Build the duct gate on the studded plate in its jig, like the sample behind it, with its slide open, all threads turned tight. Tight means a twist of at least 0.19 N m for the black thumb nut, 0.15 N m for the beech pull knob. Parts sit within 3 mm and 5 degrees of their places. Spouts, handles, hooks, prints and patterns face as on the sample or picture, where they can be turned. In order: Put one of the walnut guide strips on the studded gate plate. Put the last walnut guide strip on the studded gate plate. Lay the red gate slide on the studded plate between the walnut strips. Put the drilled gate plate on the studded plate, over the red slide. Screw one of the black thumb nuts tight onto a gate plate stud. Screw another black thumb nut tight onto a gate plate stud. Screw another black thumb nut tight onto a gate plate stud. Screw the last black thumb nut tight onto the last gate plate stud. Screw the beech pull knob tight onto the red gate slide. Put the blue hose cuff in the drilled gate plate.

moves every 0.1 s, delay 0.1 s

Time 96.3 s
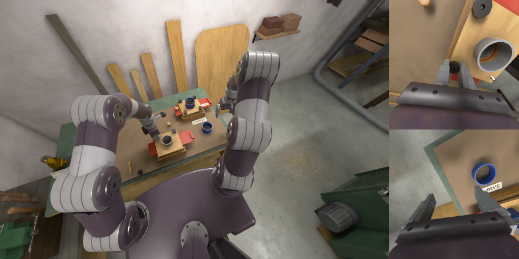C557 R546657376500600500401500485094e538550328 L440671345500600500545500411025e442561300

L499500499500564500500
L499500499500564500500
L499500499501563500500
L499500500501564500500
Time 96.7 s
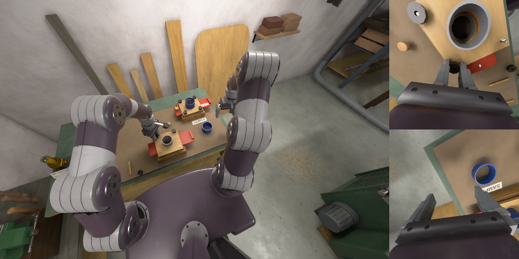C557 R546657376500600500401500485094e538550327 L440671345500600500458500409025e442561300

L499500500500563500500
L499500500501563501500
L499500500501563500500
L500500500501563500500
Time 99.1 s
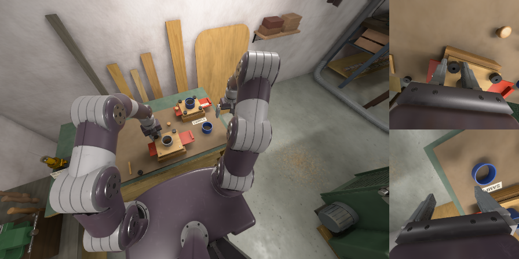C557 R546657375500600500401500485094e539550327 L440671345500600500582500557036e442561299

L499499499500441500500
L500499498500440500500
L500499498500440500500
L500499499500440500500
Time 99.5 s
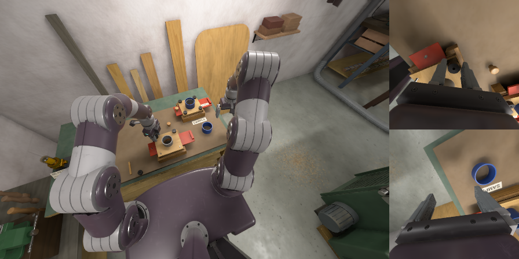C557 R546657375500600500401500485094e539550327 L440671345500600500511500599036e442561299

L499499499500440499500
L499500499500440499500
L499500499500441500500
L500499499500441500500
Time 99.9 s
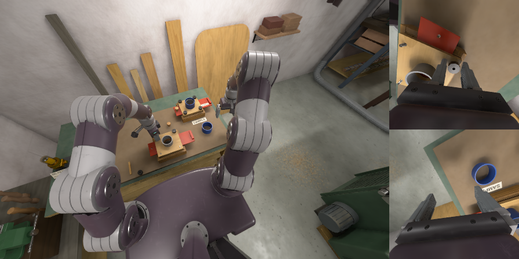C557 R546657375500600500401500485094e539550327 L440671345500600500431500573036e442561299

L500499499500440499500
L500499499500440499500
L499499499500440499500
L499499498500440500500
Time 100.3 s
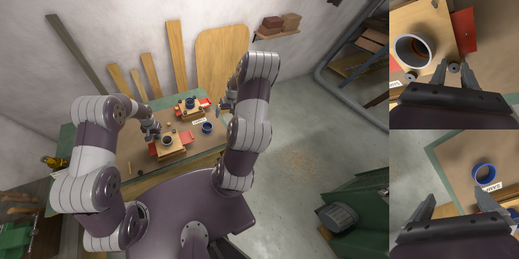C557 R546657375500600500401500485094e539550327 L440671345500600501400500496036e442561299

L500499498500440500500
L500499499500440499500
L500499499500441499500
L499500499500440499500
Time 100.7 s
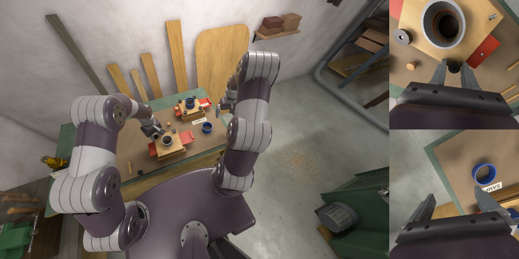C557 R546657375500600500401500485094e539550327 L440671345500600500438500422036e442561299

L499500499500440500500
L499499499500441500500
L500499498500440500500
L500499498500441499500
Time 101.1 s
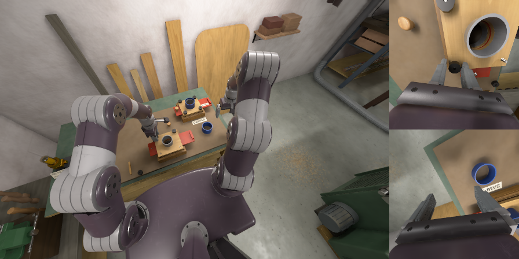C557 R546657375500600500401500485094e539550327 L440671345500600500519500402036e442561299

L500499499500440499500
L499499499500441500500
L499499499500448500500
L500499498500457500500
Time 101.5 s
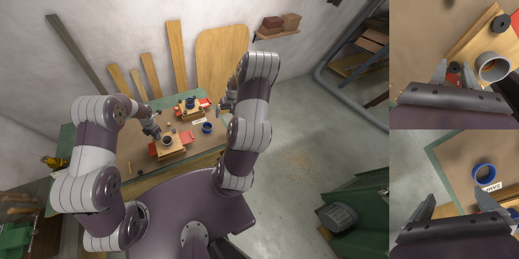C557 R546657375500600500401500485094e539550327 L440671345500600500586500449036e442561299

L500499499500474500500
hold
hold
L499500498500500500500
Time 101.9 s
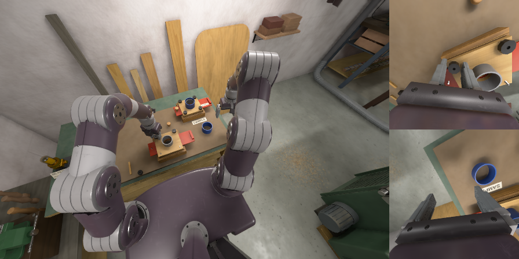C557 R546657375500600500401500485094e539550327 L440671345500600500598500478036e442561299

hold
L499499499500503500464
L500499499501517500500
L500499499501533500500
L500499499500547500500
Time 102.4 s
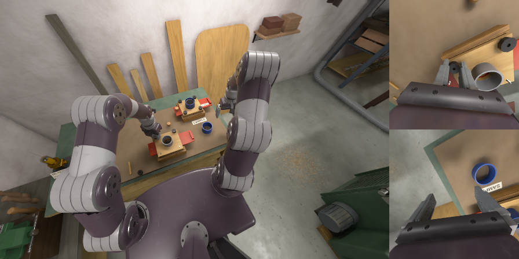C557 R546657375500600500401500485094e539550327 L440671345500600500595500470026e442561299

L499499499500555500500
L499499499501559500500
L499499499501560500500
L499499499500560500500
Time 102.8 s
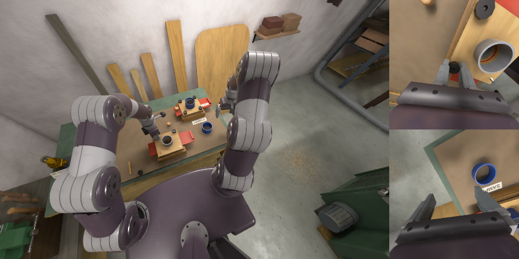C557 R546657375500600500401500485094e539550327 L440671345500600500549500413026e442561299

L499499499501560500500
L499499499501559500500
L500499500501560500500
L500499500501560500500
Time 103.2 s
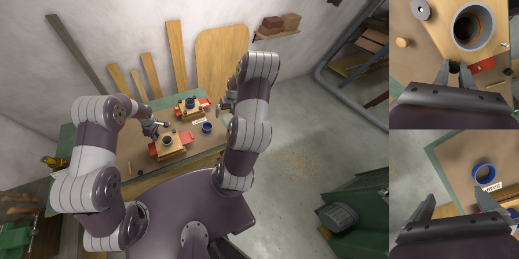C557 R546657375500600500401500485094e539550327 L440671345500600500466500406026e442561299

L500499500501559500500
L500499500501560500500
L500499500501560500500
L500499500501560500500
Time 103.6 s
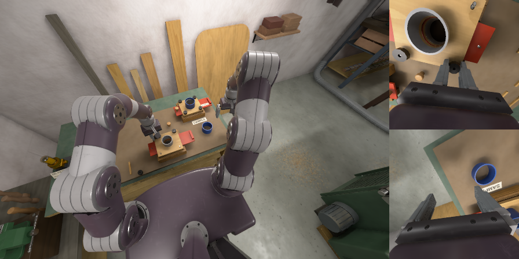C557 R546657376500600500401500485094e539550327 L440671345500600500407500464026e442561300

L500499500501560500500
L500499500501560500500
L500499500501560500500
L500499500501560500500
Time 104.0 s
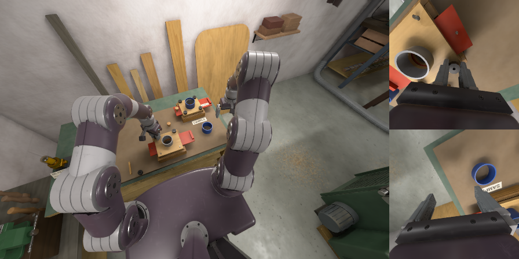C557 R546657376500600500401500485094e539550327 L440671345500600500412500547026e442561300

L500499500501560499500
L500499500501560499500
L500499500501560500500
L500499499501560500500
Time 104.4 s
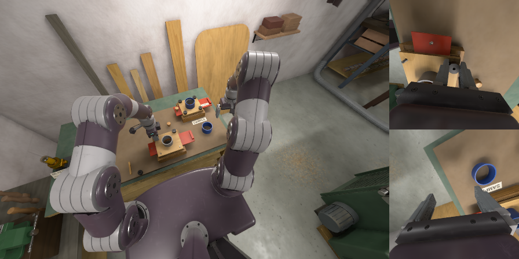C557 R546657376500600500401500485094e539550327 L440671345500600500479500598026e442561300

L500499499501560500500
L500499499500560500500
L500499499500558500500
L500499499500553500500
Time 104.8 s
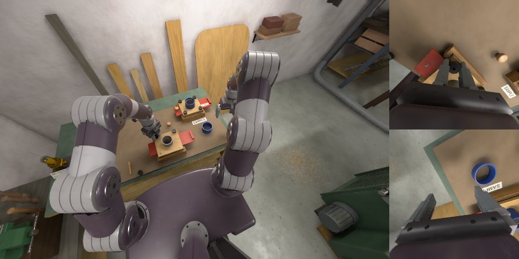C557 R546657375500600500401500485094e539550327 L440671345500600500560500580026e442561299

L500499499500544500500
L500499499500526500500
hold
hold
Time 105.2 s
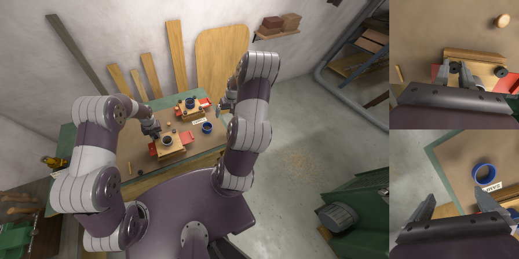C557 R546657375500600500401500485094e539550327 L440671345500600500595500531026e442561300

hold
L499499499500483500510
L499499499500465499509
L500499499500452499500
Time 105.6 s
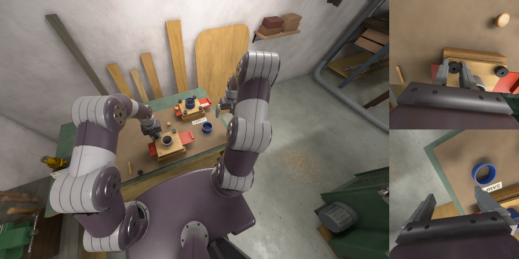C557 R546657375500600500401500485094e539550327 L440671345500600500593500537036e442561299

L500499498500445500500
L499499498500441500500
L499500498500440500500
L500500499500440500500
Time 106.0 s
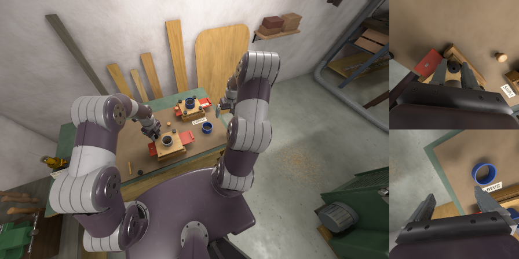C557 R546657375500600500401500485094e539550327 L440671345500600500542500591035e442561299

L500499499500440500500
L500499499500440499500
L499499499500441499500
L499499499500441499500
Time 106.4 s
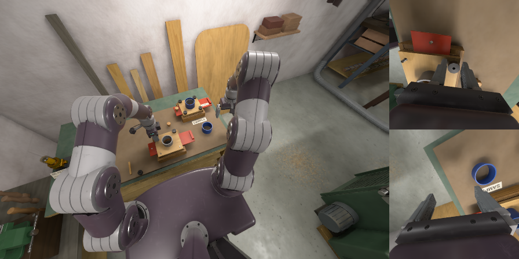C557 R546657375500600500401500485094e539550327 L440671345500600501458499591035e442561299

L499499499499440500500
L500499498499440500500
L500499498500441500500
L500499499500441499500
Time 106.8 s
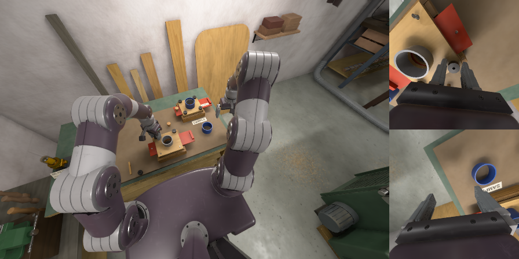C557 R546657375500600500401500485094e539550327 L440671345500600500404500528035e442561300

L499500499500440499500
L499500499500440500500
L499499499500440500500
L500499499500441500500
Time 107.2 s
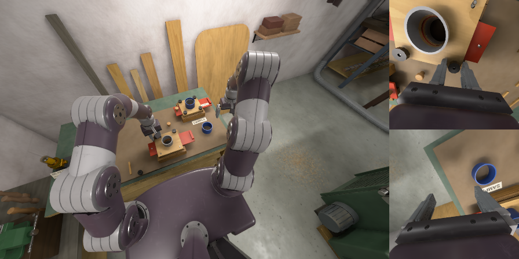C557 R546657375500600500401500485094e539550327 L440672345500600500416500445035e442561300

L500499498500441499500
L500499498500440499500
L499499499500440500500
L499499499500440500500
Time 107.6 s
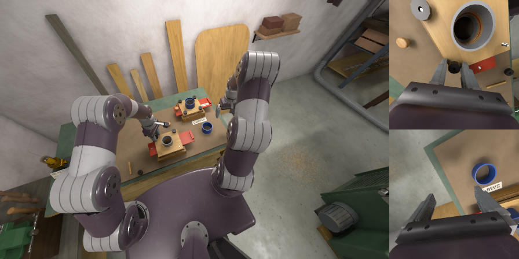C557 R546657375500600500401500485094e539550327 L440671345501600500487500401035e442561299

L500499499500440500500
L500499499500441500500
L500499499500442500500
L499499498500448500500
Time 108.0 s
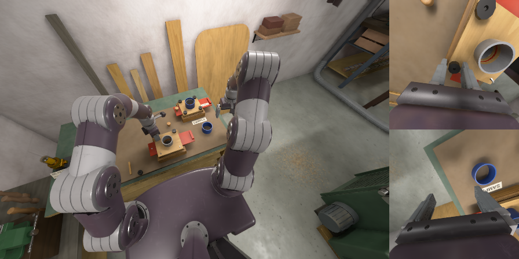C557 R546657375500600500401500485094e539550327 L440671345500600500567500425035e442561300

L499499498500457500500
L499500499500474500500
hold
L500499499
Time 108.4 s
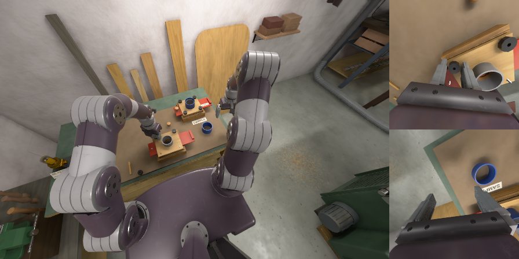C557 R546657375500600500401500485094e539550327 L440671345500600500597500476035e442561300

hold
L500499498501503500465
L499499499501517500500
L499499499500533500500
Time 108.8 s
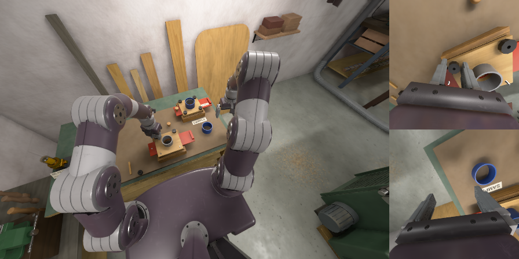C557 R546657375500600500401500485094e539550327 L440671345500600500597500477030e442561299

L499499499500547500500
L499499499500555500500
L499499499500559500500
L499499499501560500500
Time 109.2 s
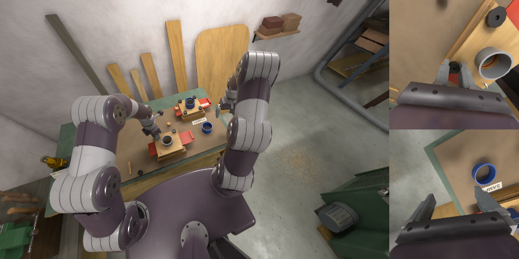C557 R546657375500600500401500485094e539550327 L440671345500600500566500425026e442561299

L499499499501560500500
L499499499501559500500
L500499499501559500500
L500499500501560500500
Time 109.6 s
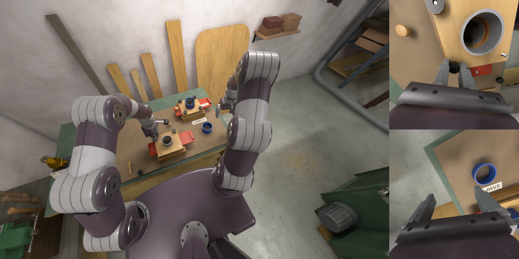C557 R546657375500600500401500485094e539550327 L440671345500600500486500401026e442561299

L500499500501560500500
L499499500501559500500
L499499500501560500500
L500499500501560500500
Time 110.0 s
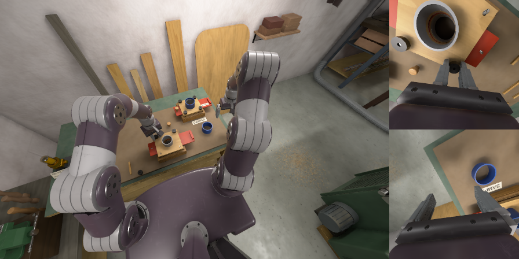C557 R546657376500600500401500485094e539550327 L440671345500600499416500446026e442561300

L500499500501559500500
L500499500501560500500
L500499500501560500500
L500499500501559499500
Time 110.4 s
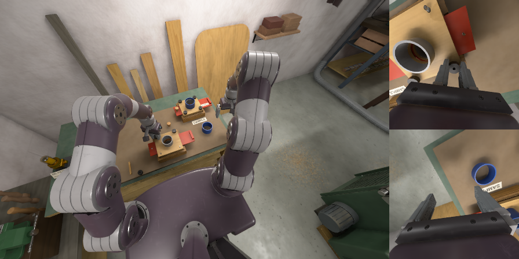C557 R546657376500600500401500485094e539550327 L440672345500600499404500529026e442561300

L500499500501560499500
L500499500501559499500
L500499500501560499500
L500499499501560499500
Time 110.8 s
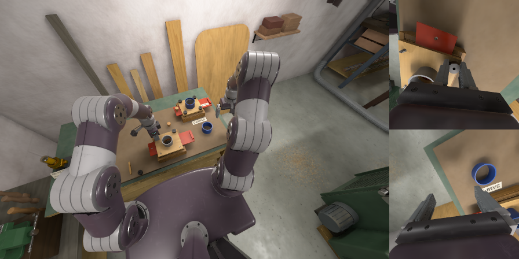C557 R546657376500600500401500485094e539550327 L440672345500600500458500591026e442561300

L500499499501559499500
L500499499501559500500
L500499499501560500500
L500499499500558500500
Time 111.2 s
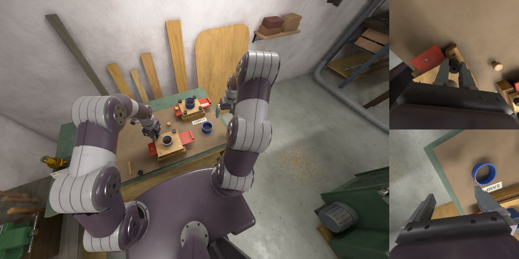C557 R546657375500600500401500485094e539550327 L440672345500600500542500591026e442561299

L500499499500553500500
L500499499500543500500
L499499499500526500500
L499499499500510499500
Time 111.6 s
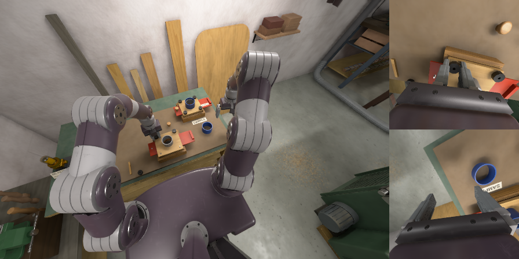C557 R546657375500600500401500485094e539550327 L440672345500600500593500538026e442561300

hold
hold
L499499499500483500510
L499499499500465499500
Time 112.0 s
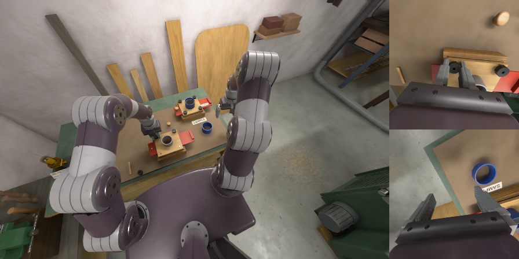C557 R546657375500600500401500485094e538550327 L440672345500600500596500529026e442561300

L500499499500452499500
L500500498500445499500
L500500498500442500500
L500499498500441500500
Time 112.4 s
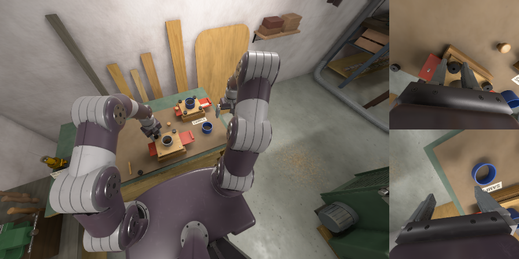C557 R546657375500600500401500485094e539550327 L440672345500600500560500580036e442561299

L500499499500441500500
L499499499500440499500
L499499499500440499500
L499499499499441500500
